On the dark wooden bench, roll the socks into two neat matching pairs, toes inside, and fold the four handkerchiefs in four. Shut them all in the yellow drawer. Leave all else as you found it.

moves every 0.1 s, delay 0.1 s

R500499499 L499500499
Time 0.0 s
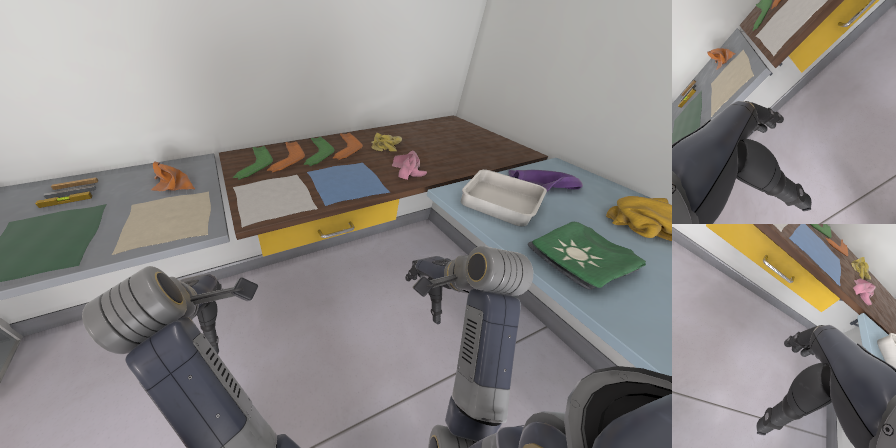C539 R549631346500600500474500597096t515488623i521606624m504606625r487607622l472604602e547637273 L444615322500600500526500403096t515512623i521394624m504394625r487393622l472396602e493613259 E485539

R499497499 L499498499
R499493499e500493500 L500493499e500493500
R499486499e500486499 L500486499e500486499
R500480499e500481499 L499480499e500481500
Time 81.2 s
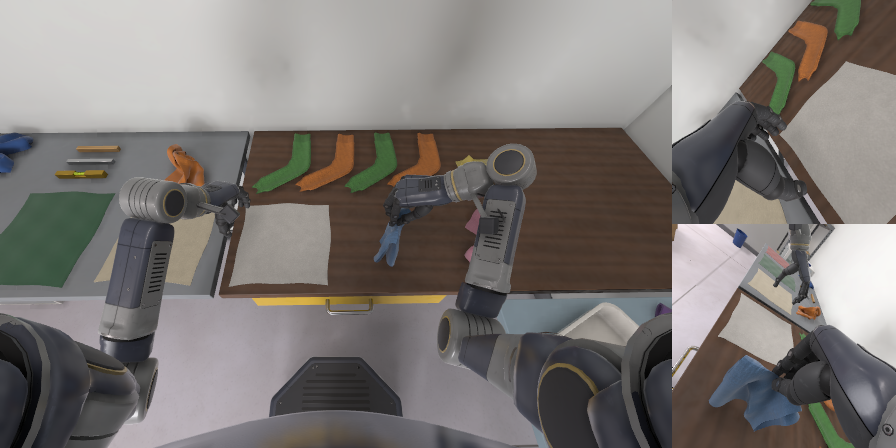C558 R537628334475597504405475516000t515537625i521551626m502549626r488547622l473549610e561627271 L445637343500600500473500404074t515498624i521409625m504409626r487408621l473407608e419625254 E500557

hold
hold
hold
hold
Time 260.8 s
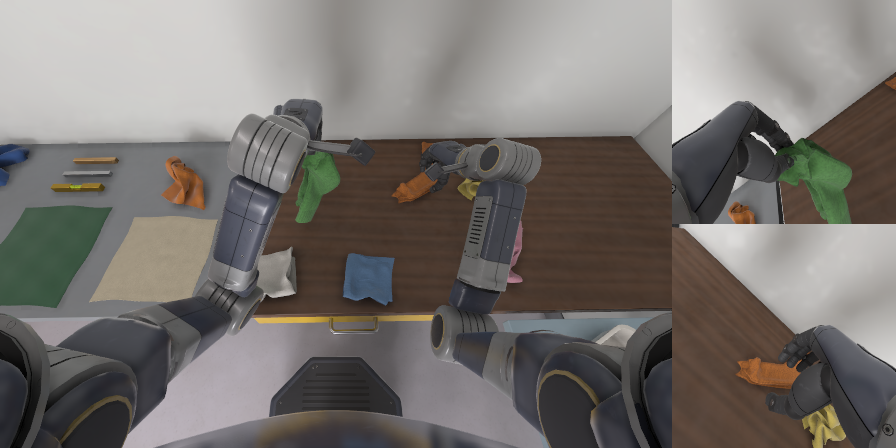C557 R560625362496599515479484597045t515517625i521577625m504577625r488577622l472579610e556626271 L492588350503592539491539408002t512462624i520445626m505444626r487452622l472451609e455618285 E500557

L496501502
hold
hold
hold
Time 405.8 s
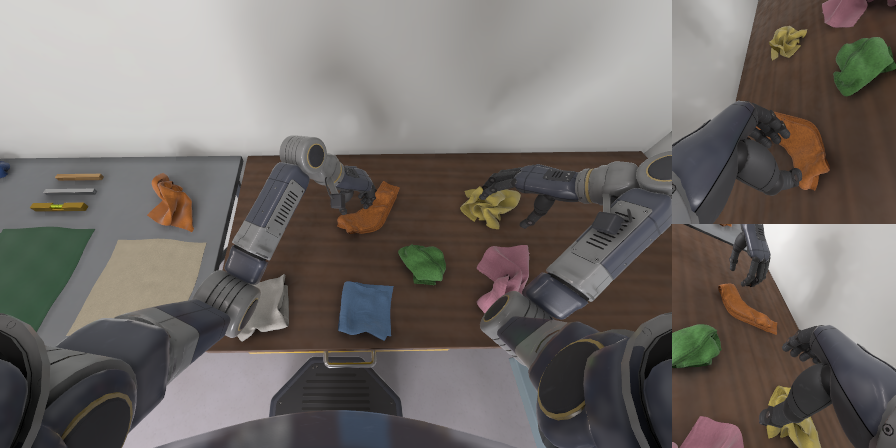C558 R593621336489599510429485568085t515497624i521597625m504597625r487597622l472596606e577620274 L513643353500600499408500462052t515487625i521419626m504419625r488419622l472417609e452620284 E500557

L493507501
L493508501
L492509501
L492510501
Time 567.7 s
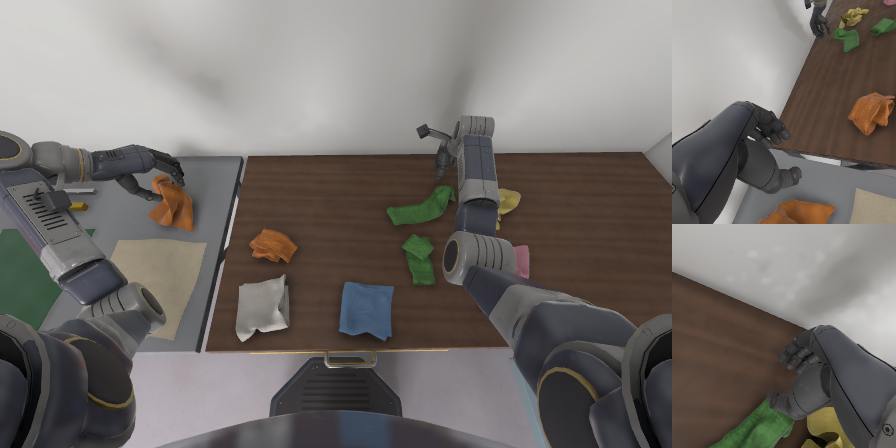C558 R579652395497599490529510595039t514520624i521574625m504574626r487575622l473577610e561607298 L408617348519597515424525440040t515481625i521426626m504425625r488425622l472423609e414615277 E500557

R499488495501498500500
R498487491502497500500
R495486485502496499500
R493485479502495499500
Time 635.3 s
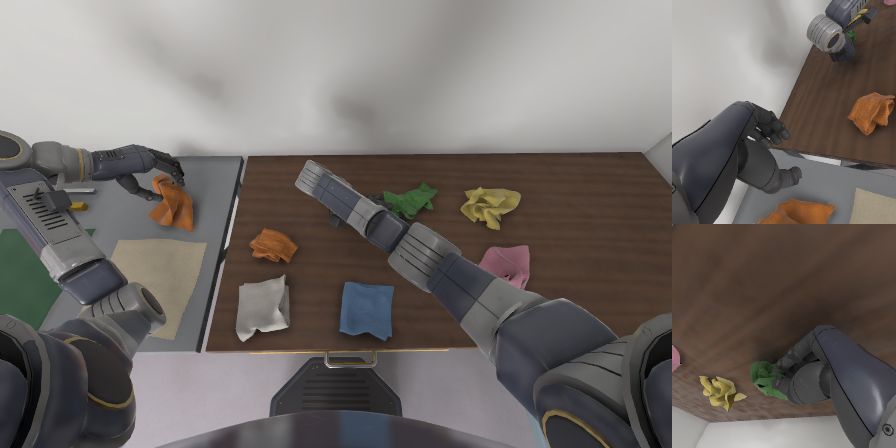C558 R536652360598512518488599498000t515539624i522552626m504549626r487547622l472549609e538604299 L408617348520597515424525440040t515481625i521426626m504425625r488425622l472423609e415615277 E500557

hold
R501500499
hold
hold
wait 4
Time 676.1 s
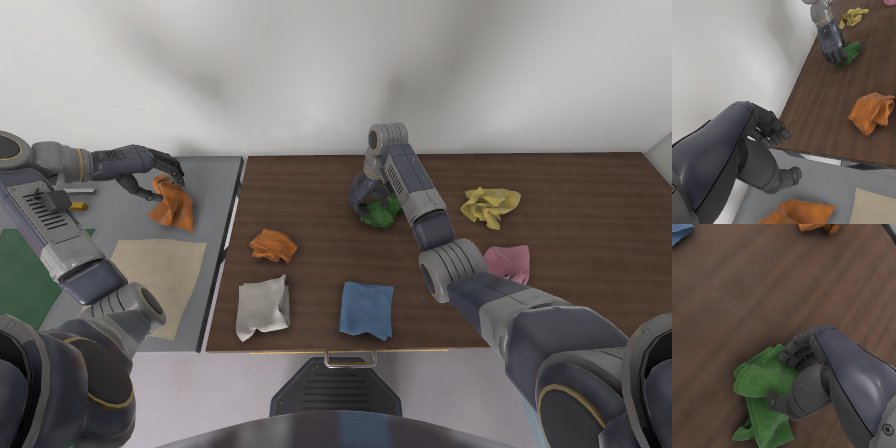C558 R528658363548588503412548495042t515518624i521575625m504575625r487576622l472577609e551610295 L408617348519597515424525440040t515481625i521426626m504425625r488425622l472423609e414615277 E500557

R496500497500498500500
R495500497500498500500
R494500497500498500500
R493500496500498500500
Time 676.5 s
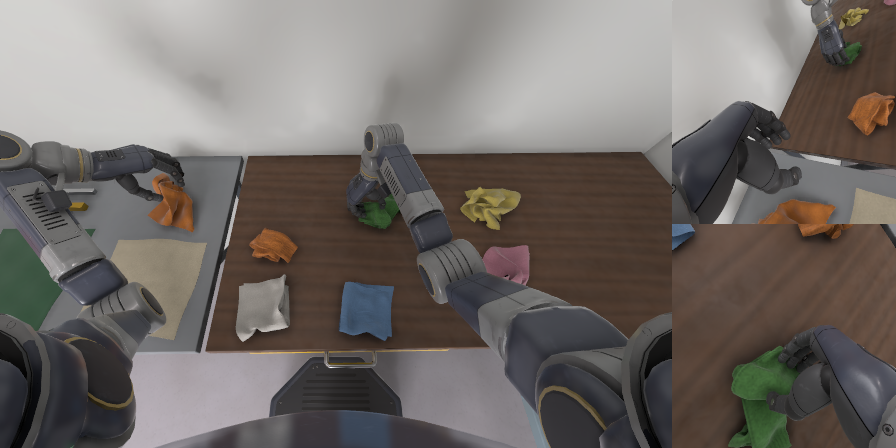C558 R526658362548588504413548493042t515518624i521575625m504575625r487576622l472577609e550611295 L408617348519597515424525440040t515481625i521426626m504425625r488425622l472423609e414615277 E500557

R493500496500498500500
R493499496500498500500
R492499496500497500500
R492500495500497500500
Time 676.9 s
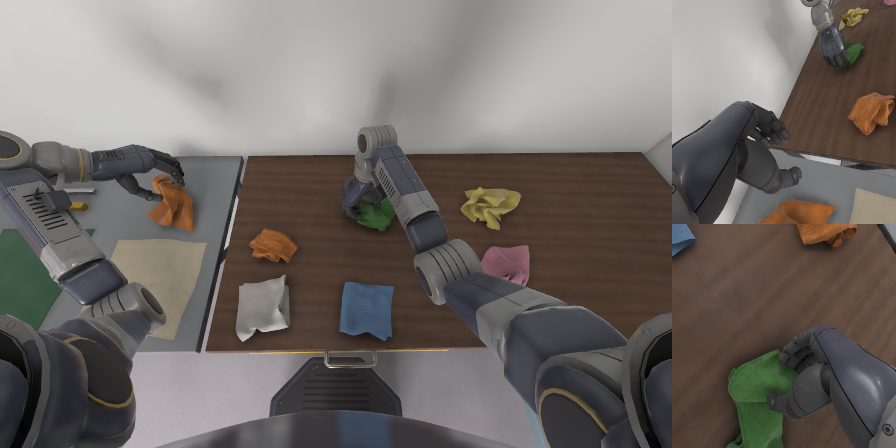C558 R523658361548588506413548490042t515518624i521575625m504575625r487576622l472577609e549611295 L408617348519597515424525440040t515481625i521426626m504425625r488425622l472423609e414615277 E500557

R492500495500497500500
R492500496
R492500496500498500500
R493499496500497500500
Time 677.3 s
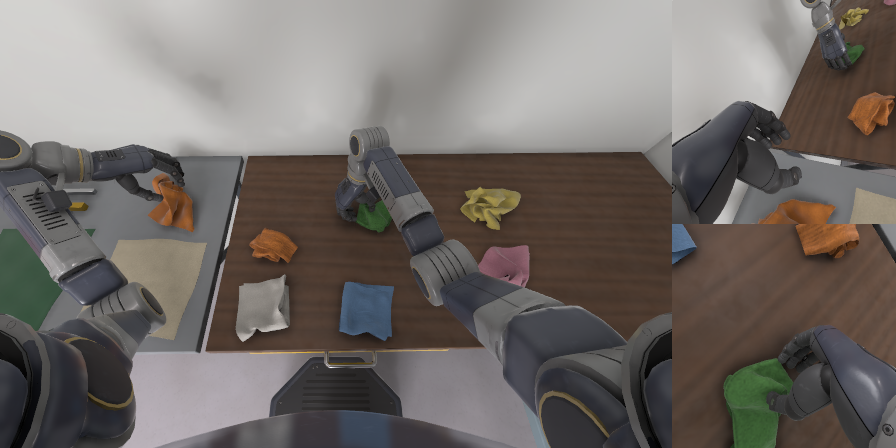C558 R519658360548587507414548486042t515518624i521575625m504575625r487576622l472577609e547611295 L408617348519597515424525440040t515481625i521426626m504425625r488425622l472423609e414615277 E500557

R494499497
R495500497500499501500
R496500497500499501500
R497500498500498500500
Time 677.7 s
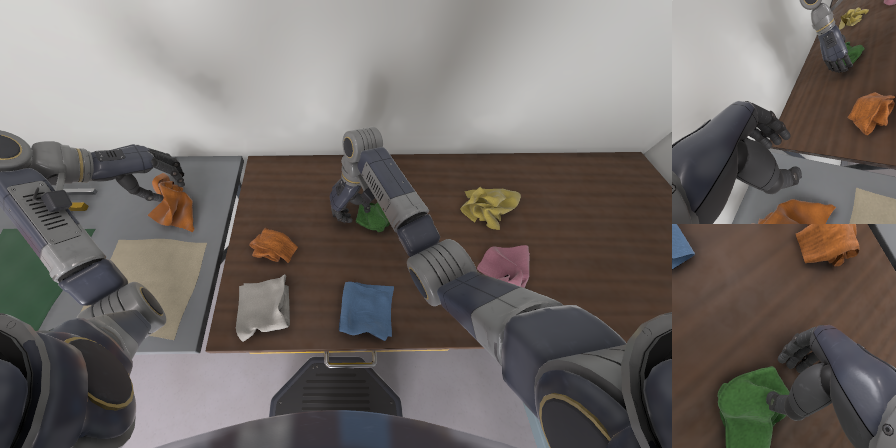C558 R516659359547588509414548484042t515518624i521575625m504575625r487576622l472577609e546611294 L408617348520597515424525440040t515481625i521426626m504425625r488425622l472423609e415615277 E500557

R498500498
R498499498
R499499498
hold
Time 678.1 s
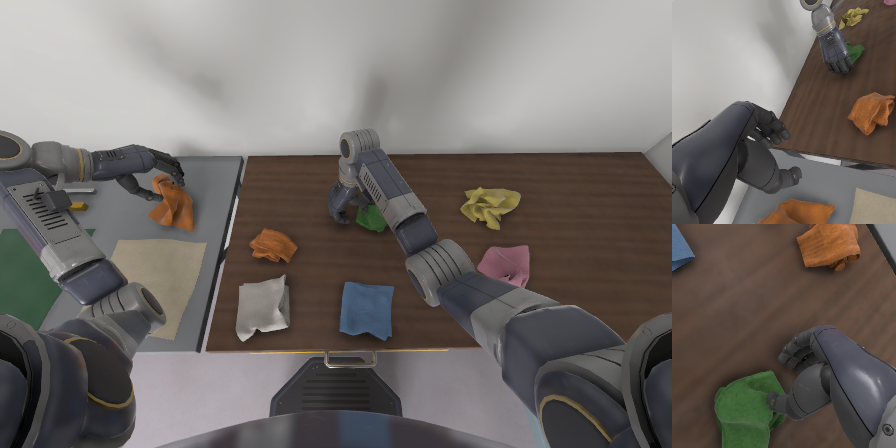C558 R514659358547588509414548482042t515518624i521575625m504575625r487576622l472577609e546611294 L408617348519597515424525440040t515481625i521426626m504425625r488425622l472423609e415615277 E500557

hold
hold
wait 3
R501496499500499502500
R502493499500499504500
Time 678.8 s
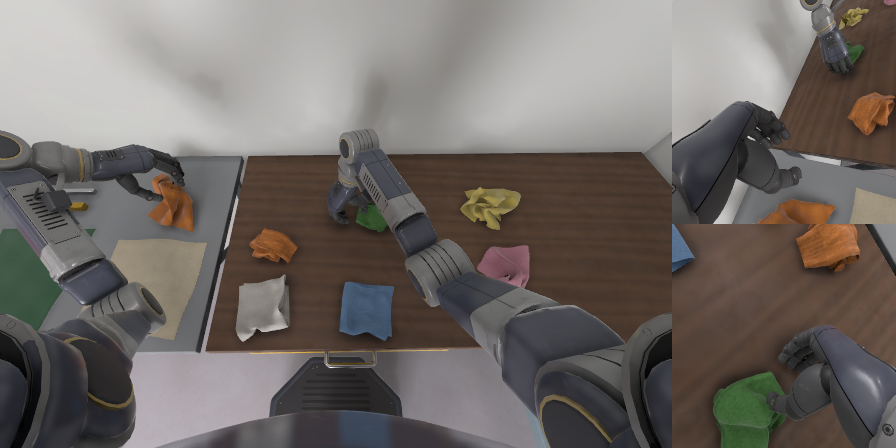C558 R514658358547588509414548482042t515518624i521575625m504575625r487576622l472577609e546611294 L408617348520597515424525440040t515481625i521426626m504425625r488425622l472423609e415615277 E500557

R503492500499499506500
R502491500499499507500
R502489500498499508500
R503488500498499509500
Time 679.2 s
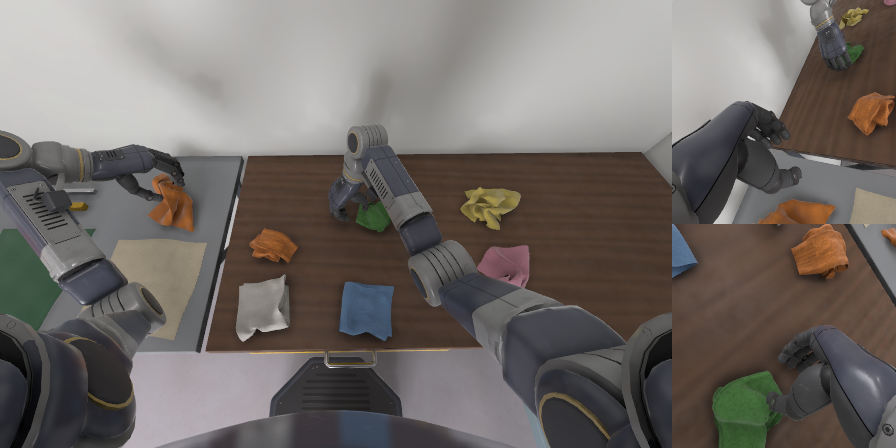C558 R514655359539592509410540480042t515518624i521575625m504575625r487576622l472577609e547611295 L408617348519597515424525440040t515481625i521426626m504425625r488425622l472423609e415615277 E500557

R503487501498498509500
R504487501497497510500
R506486502497496510500
R509485502497495510500
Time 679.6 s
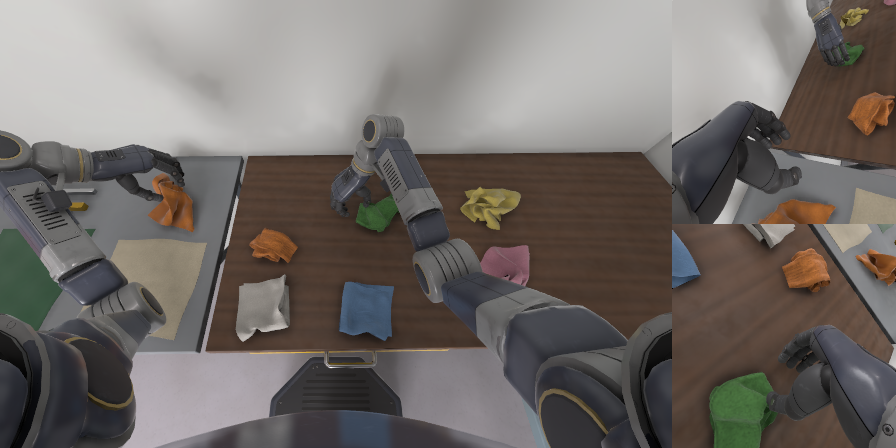C558 R515650359524597506406525475042t515518624i521575625m504575625r487576622l472577609e549609296 L408617348520597515424525440040t515481625i521426626m504425625r488425622l472423609e414615277 E500557

R511486502496495510500
R513487502496495510500
R515488502497495510500
R515489502497495509500
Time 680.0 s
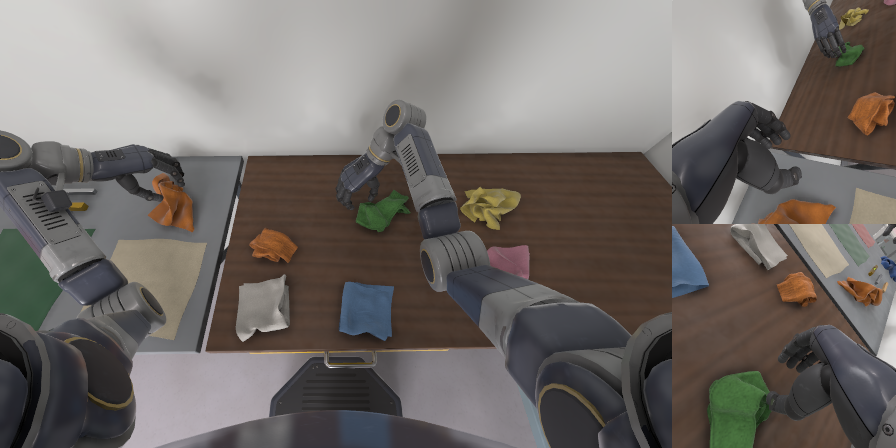C558 R519644360509600502406509467042t515518624i521575625m504575625r487576622l472577609e552606299 L408617348520597515424525440040t515481625i521426626m504425625r488425622l472423609e414615277 E500557

R515491502497496508500
R515492502497496507500
R514494501498497506500
R511495500499498505500
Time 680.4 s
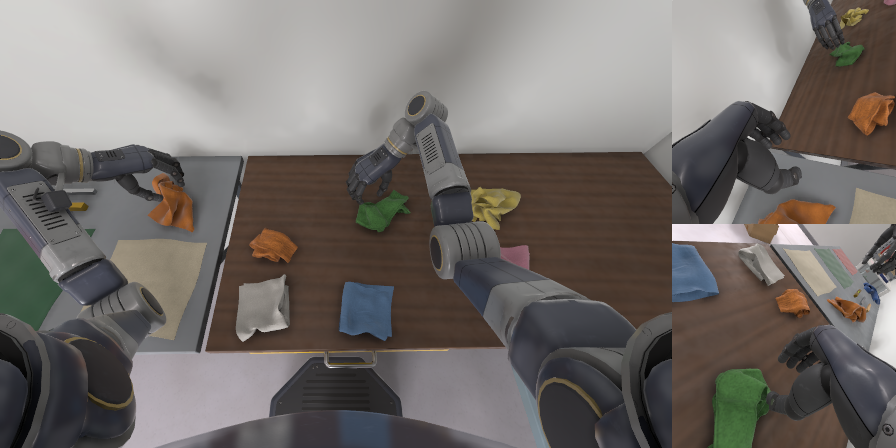C558 R525640362497600498408496461042t515518624i521575625m504575625r487576622l472577609e556602302 L408617348519597515424525440040t515481625i521426626m504425625r488425622l472423609e414615277 E500557

R510496500498498504500
R508496501499498503500
R505498500499499502500
hold
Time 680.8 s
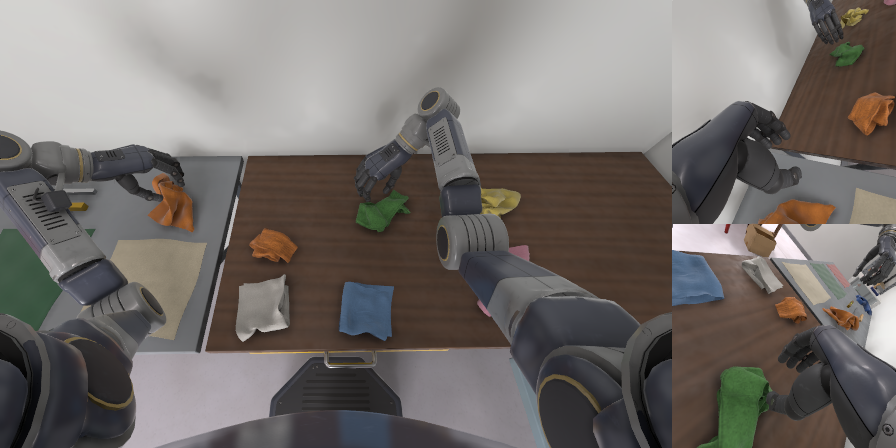C558 R528639362491600496410490458042t515518624i521575625m504575625r487576622l472577609e557600304 L408617348519597515424525440040t515481625i521426626m504425625r488425622l472423609e414615277 E500557

R501499498
hold
R501500499
R502501501501502501500
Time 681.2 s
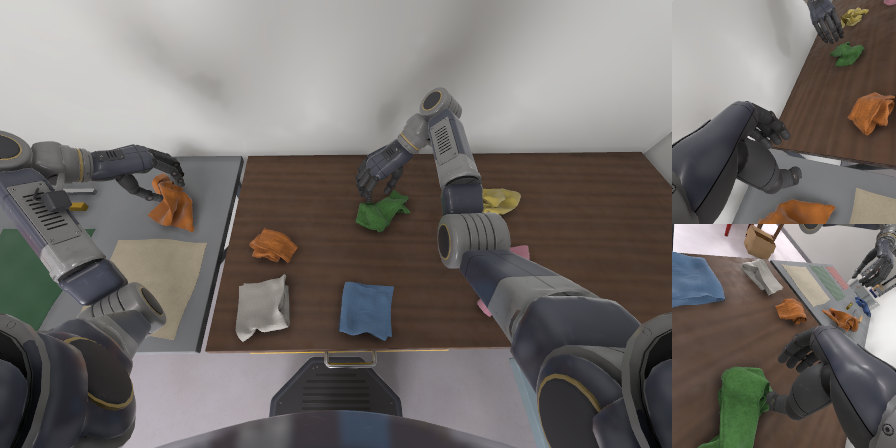C558 R528639362491599496410490459042t515518624i521575625m504575625r487576622l472577609e557600304 L408617348519597515424525440040t515481625i521426626m504425625r488425622l472423609e414615277 E500557

R504501503500504501500
R504502503500506501500
R504502504500507502500
R504503504500507503500
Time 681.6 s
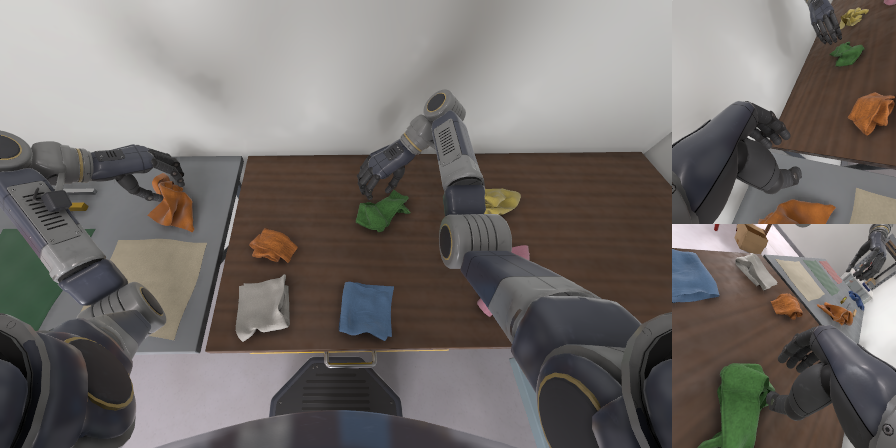C558 R530640364488599497407488466042t515518624i521575625m504575625r487576622l472577609e558600304 L408617348519597515424525440040t515481625i521426626m504425625r488425622l472423609e414615277 E500557

R505503504500508502500
R505504504500509502500
R505504505500510503500
R506505506501511503500
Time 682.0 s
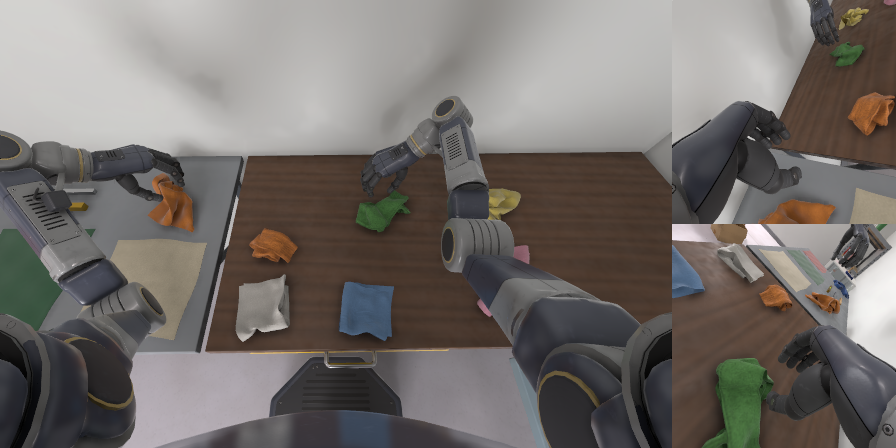C558 R531642367484599498404484479042t515518624i521575625m504575625r487576622l472577609e560602302 L408617348519597515424525440040t515481625i521426626m504425625r488425622l472423609e414615277 E500557

R506505506501512503500
R506506506500513504500
R506507506500514504500
R506508506500515504500
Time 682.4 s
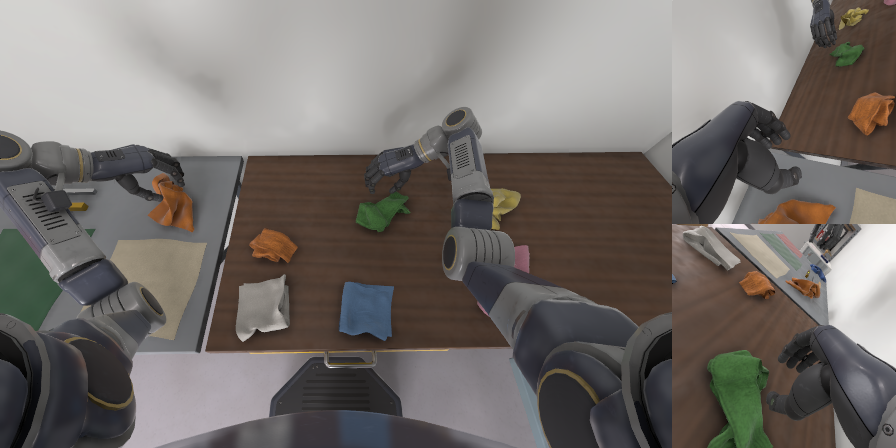C558 R534645370479598502402479498042t515518624i521575625m504575625r487576622l472577609e560606299 L408617348519597515424525440040t515481625i521426626m504425625r488425622l472423609e414615277 E500557

R505508505500516505500
R504508504500516505500
R504508502500516504500
R503508501500515504500
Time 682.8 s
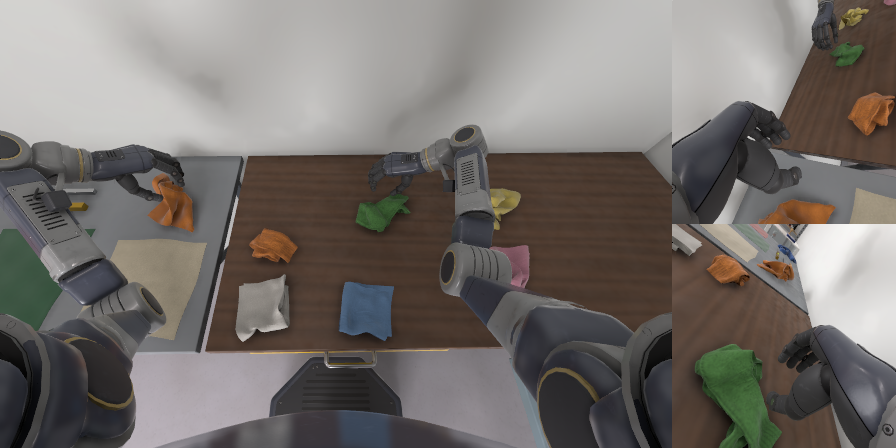C558 R535649373473596507406472522042t515518624i521575625m504575625r487576622l472577609e560612292 L408617348519597515424525440040t515481625i521426626m504425625r488425622l472423609e414615277 E500557

R501509500501514504500
R500509499501508502500
R500509499
R501508500500500500500
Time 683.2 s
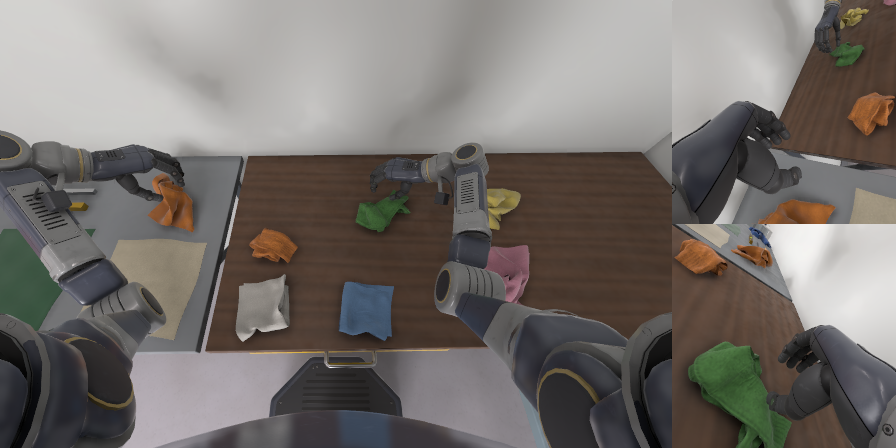C558 R535653373471595512411469534042t515518624i521575625m504575625r487576622l472577609e558616288 L408616348519597515424525440040t515481625i521426626m504425625r488425622l472423609e414615277 E500557

R501508499
R501507499
R500506499
R500505499
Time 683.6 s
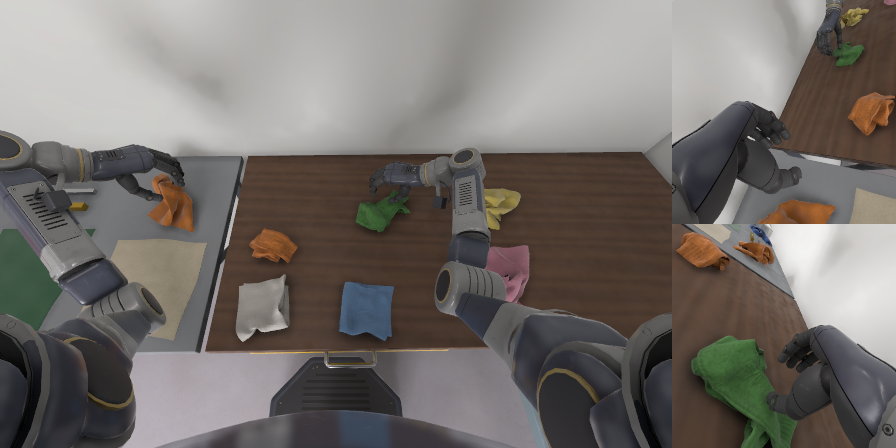C558 R535656373471595511411469534042t515518624i521575625m504575625r487576622l472577609e558616288 L408617348519597515424525440040t515481625i521426626m504425625r488425622l472423609e414615277 E500557

R500505499
R500505498
R501504499
R501504499
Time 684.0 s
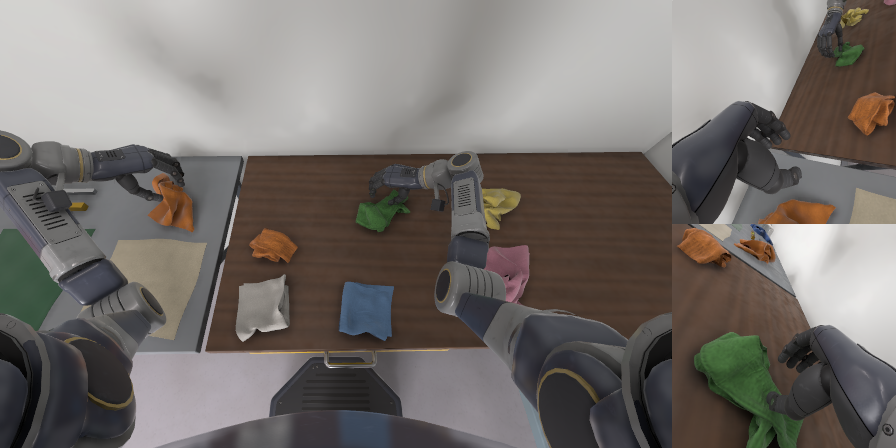C558 R535659373471595511411469534042t515518624i521575625m504575625r487576622l472577609e558616288 L408617348519597515424525440040t515481625i521426626m504425625r488425622l472423609e414615277 E500557

R501503499
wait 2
Ri500501501
Rt500500501
R500500499
R500501499
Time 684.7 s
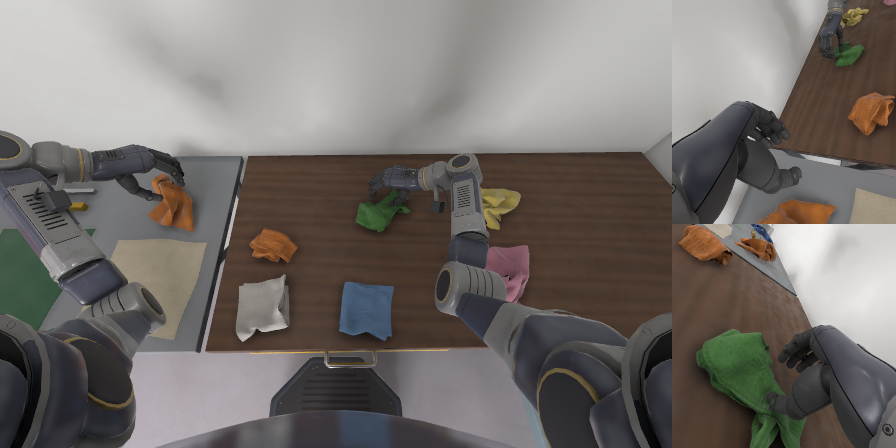C558 R535660373471595511411469534042t515518624i521576626m504575625r487576622l472577609e558616288 L408617348519597515424525440040t515481625i521426626m504425625r488425622l472423609e414615277 E500557

R500502499
R500503499
R500504499
hold
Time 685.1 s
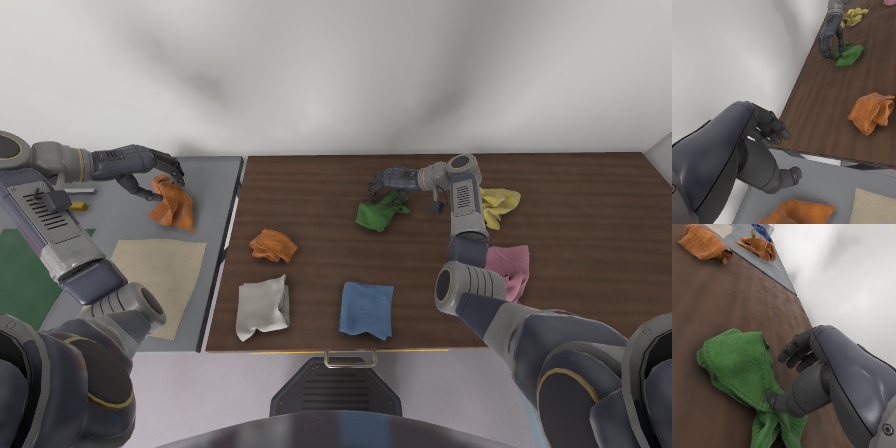C558 R535660373471595511411469534041t515519625i521576626m504575625r487576622l472577609e558616288 L408616348519597515424525440040t515481625i521426626m504425625r488425622l472423609e414615277 E500557

Rt500499500
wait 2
R500504498t500498500
hold
R500503498
Rt500497500
hold
Rt500497500
hold
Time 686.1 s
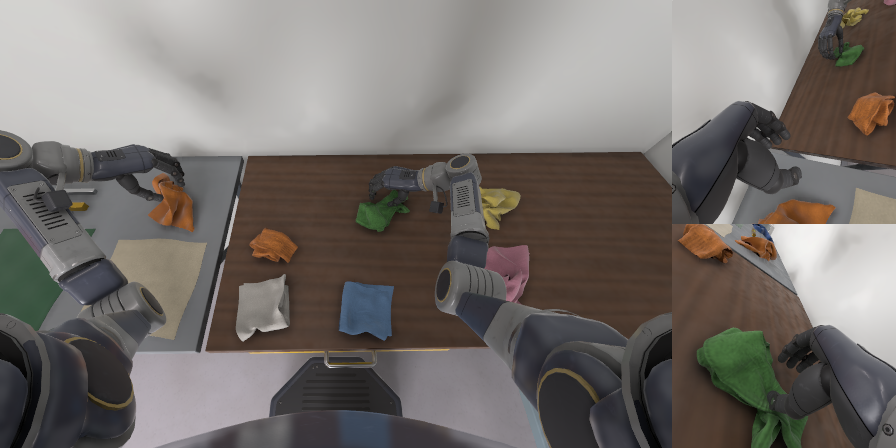C557 R535660373472595512411469534041t515519624i521576626m504575625r487576622l472577609e558616288 L408616348519597515424525440040t515481625i521426626m504425625r488425622l472423609e414615277 E500557

Rt500497501
hold
R501503499t500496501
R502504500
R503504500
R504504501
R505504501
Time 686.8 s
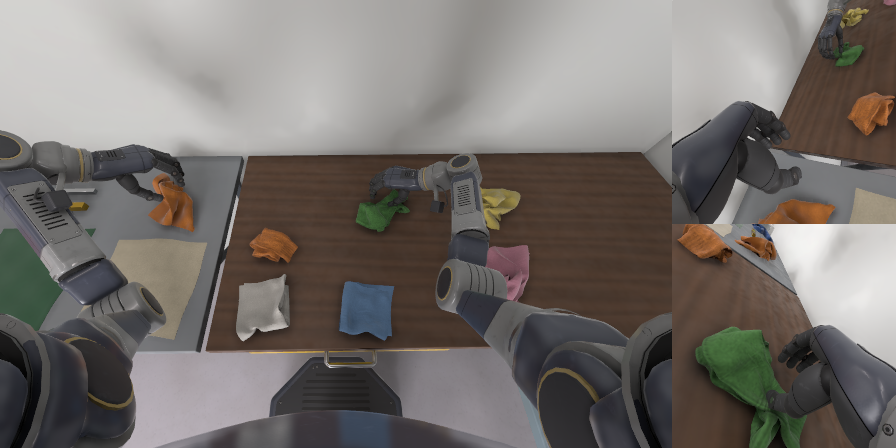C557 R536660374471595511411469534040t517520624i521576626m504575625r487576622l472577609e559616289 L408617348520597515424525440040t515481625i521426626m504425625r488425622l472423609e414615277 E500557

R506503502t497494500
R507504502
R507504502t496492500
R508503502t496492501
